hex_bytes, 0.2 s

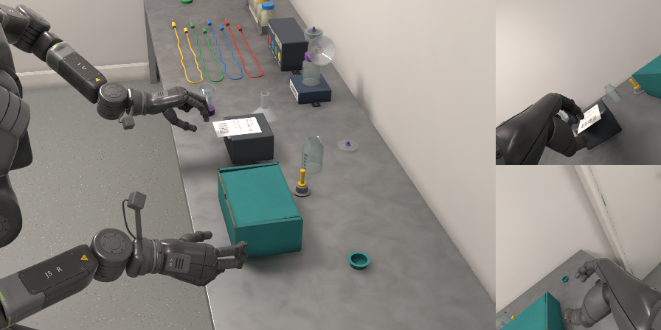R -43 842 974, 50 38 78, 84 0 -54, 60, tips 15 10 125, 24 84 126, 6 84 125, -10 40 66, -22 39 59. L -122 905 1514, 66 74 14, -72 67 -16, 26, tips 15 -26 124, 24 -67 125, 7 -67 125, -10 -40 66, -21 -39 60. Base. Camera 1009, 0 57 82, 100 0 0

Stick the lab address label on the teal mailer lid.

80080080080080080060D8008008008008008008008008008008008008008008008027D78C2800800800B96800800800800800800800800800800800800800800800800800800
